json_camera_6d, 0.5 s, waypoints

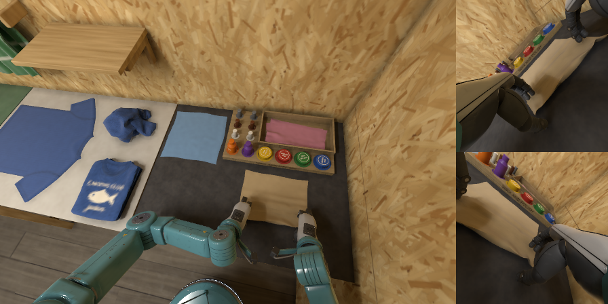R 242 258 706, 9 40 91, 37 -86 34, 60, tips 15 9 124, 21 85 125, 4 84 125. L 53 231 734, 9 40 91, -34 87 -35, 60, tips 15 -10 124, 21 -85 125, 4 -84 126. Base. Camera 781, -6 -47 -88
{"right": {"position": [0.242, 0.258, 0.706], "rotation": [-0.923, -0.308, 0.230, 0.373, -0.863, 0.340], "gripper": 0.060, "thumb": [0.015, 0.009, 0.124], "index": [0.021, 0.085, 0.125], "middle": [0.004, 0.084, 0.125]}, "left": {"position": [0.053, 0.231, 0.734], "rotation": [0.936, 0.280, -0.214, -0.341, 0.873, -0.349], "gripper": 0.060, "thumb": [0.015, -0.010, 0.124], "index": [0.021, -0.085, 0.125], "middle": [0.004, -0.084, 0.126]}, "base": [0.000, 0.000, 0.000]}

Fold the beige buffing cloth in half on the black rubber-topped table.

{"right": {"position": [0.245, 0.236, 0.700], "rotation": [-0.943, -0.261, 0.207, 0.322, -0.874, 0.364], "gripper": 0.061, "thumb": [0.015, 0.009, 0.124], "index": [0.021, 0.085, 0.125], "middle": [0.004, 0.084, 0.125]}, "left": {"position": [0.057, 0.207, 0.728], "rotation": [0.953, 0.237, -0.191, -0.294, 0.878, -0.378], "gripper": 0.061, "thumb": [0.015, -0.009, 0.124], "index": [0.021, -0.085, 0.125], "middle": [0.004, -0.084, 0.126]}, "base": [0.000, 0.000, 0.000]}
